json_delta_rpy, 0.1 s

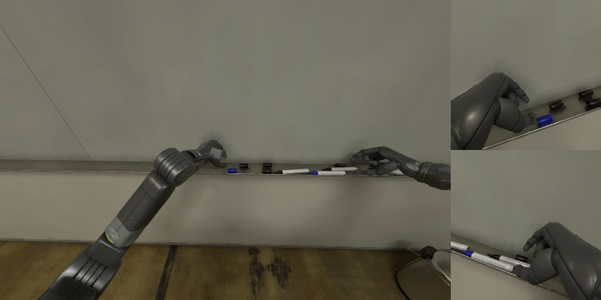R 620 -461 852, 41 53 -74, 88 0 48, 17, tips 15 24 124, 15 69 125, 7 43 74, -10 40 66, -22 39 59. L 641 4 857, 31 -52 -79, -93 0 -37, 12, tips 15 -28 125, 15 -66 125, 6 -44 74, -10 -40 66, -22 -39 59. Base. Head 0 21. Camera 225 0 1205, 81 0 -59, 0 -100 0

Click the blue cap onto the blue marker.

{"base": {"forward": 0.2, "left": 4.8, "turn_left": 0.0}}
